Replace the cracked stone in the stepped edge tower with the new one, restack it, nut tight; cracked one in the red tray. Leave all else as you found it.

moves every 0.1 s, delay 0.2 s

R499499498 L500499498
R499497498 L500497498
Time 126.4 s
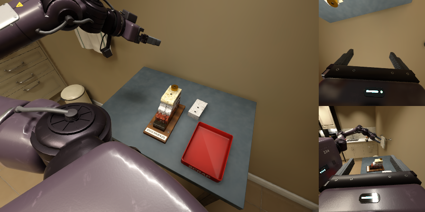C549 R589539285416507554554496584110e614564180 L489559383560550562432491573110e395539287 E550549

R500491498e500490501 L499490499e501491502
R500482498e500482501 L499482499e501482502
R499476498e500478502 L499476498e501479503
R499476498e500478502 L499475498e501479503
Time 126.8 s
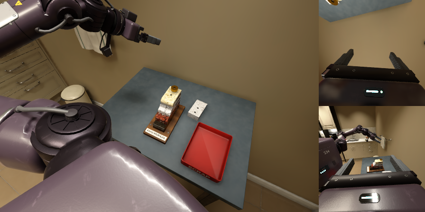C549 R589538285416507554554496584110e614563180 L489558383560550562432491573110e395539287 E550549

R500478499e500479502 L500477499e501479503
R500483499e500482501 L500483499e501482503
R499484498e500483501 L500483498e500483502
R499481498e500480501 L500481498e500481502
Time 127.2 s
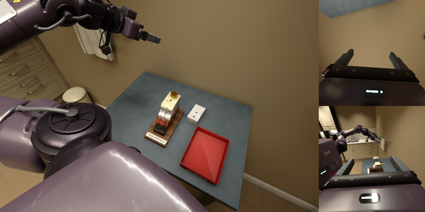C549 R589537285416507554554496584110e614563180 L489557383560550562432491573110e395538288 E550549

R499482498e500479500 L499482498e500479501
R499490498e500486499 L499489498e500485501
hold
hold
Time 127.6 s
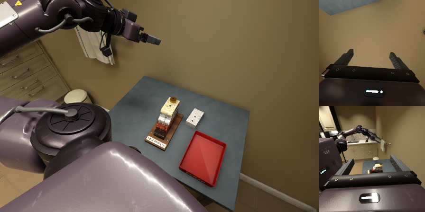C549 R589539285416507554554496584110e614564180 L489559383560550562432491573110e395539287 E550549

hold
hold
hold
B500503503
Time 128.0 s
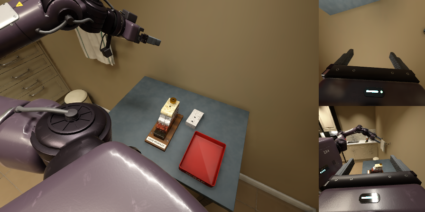C549 R589539285416507554554496584110e614564180 L489559383560550562432491573110e395539287 E550549

B500511511
B499522523
B498533534
B497542543
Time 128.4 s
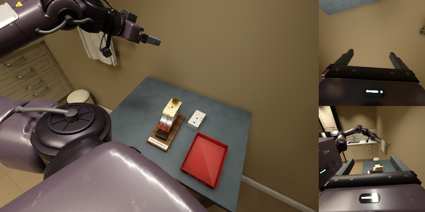C549 R589539285416506555555496584110e612564179 L489558383560550563432490573110e395539289 E550549

B496548550
B496552554
B496552554
B496550552
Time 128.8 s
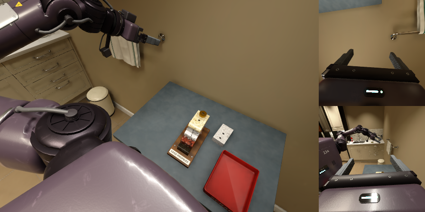C549 R589539285416507554554496584110e615564174 L489559383560550562432491573110e398539286 E550549

B496545548
B497538541
B498530531
B499520520
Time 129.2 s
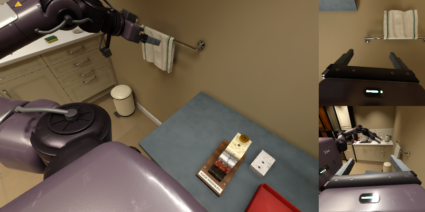C549 R589539284416507554554496584110e615564178 L489559382560550562432491573110e395539286 E550549

B500508508
hold
hold
hold
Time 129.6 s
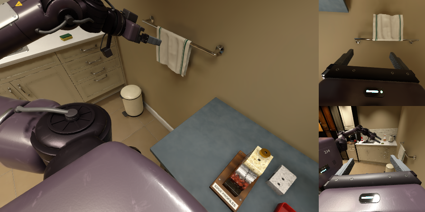C549 R590539284416507555554496584110e614563179 L490558382560550562432491573110e395539287 E550549

hold
hold
hold
hold
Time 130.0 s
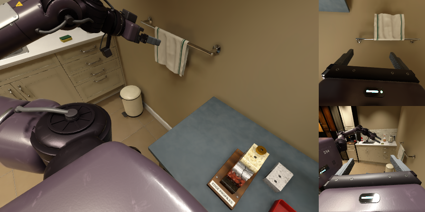C549 R589539285416507554554496584110e614564180 L489558383560550562432491573110e394539287 E550549

hold
hold
E494500
E472502
